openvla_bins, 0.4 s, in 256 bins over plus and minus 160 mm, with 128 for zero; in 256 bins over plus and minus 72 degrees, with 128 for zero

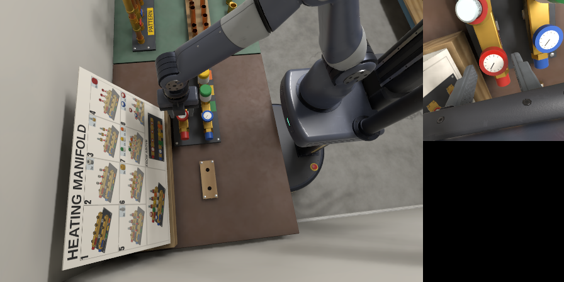R -97 -90 741, -2 31 95, 99 -10 6, 51. Base. Camera 801, 3 -31 -95

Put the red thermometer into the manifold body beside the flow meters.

152 104 70 128 128 128 210 128 128 128
